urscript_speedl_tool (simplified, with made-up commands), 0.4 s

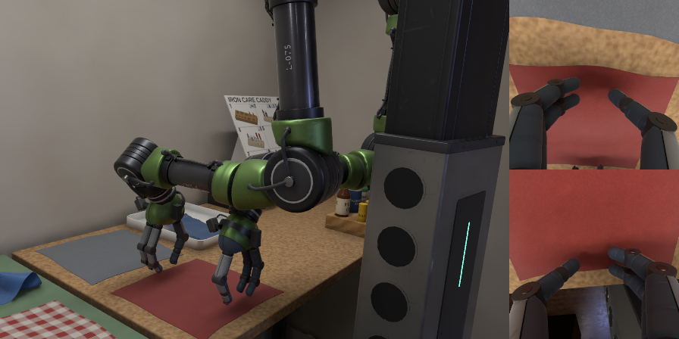R -10 391 799, 1 100 2, 61 -2 80, 35, tips 0 -26 146, 12 26 147, -12 25 147. L -171 387 915, 0 100 0, 60 0 80, 35, tips 0 26 146, 12 -25 147, -12 -25 147. Base. Camera 1226, 1 19 98, 100 -6 0

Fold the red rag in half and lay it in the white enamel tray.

right: speedl(in_tool([0.000, -0.009, 0.025, -0.04, 0.00, 0.00]), a=5)
right: rq_move(185)
right: set_thumb([0.000, 0.000, 0.000])
right: set_index([0.000, 0.000, 0.000])
right: set_middle([0.000, 0.000, 0.000])
left: speedl(in_tool([-0.002, 0.001, 0.032, 0.02, 0.00, 0.02]), a=5)
left: rq_move(185)
left: set_thumb([0.000, 0.000, 0.000])
left: set_index([0.000, 0.000, 0.000])
left: set_middle([0.000, 0.000, 0.000])
set_base([0.000, 0.000, 0.000])
